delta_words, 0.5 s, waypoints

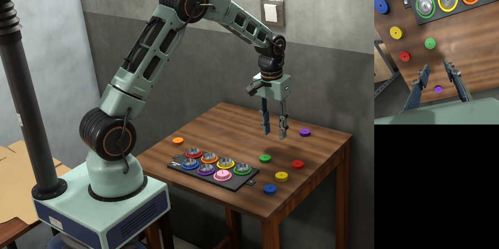R 181 805 1464, 1 100 3, -76 -1 65, 46. Base. Camera 882, -5 46 89, 99 11 0

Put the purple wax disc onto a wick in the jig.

R right 108 down 16 away 86 tipaway 2 tipright 2
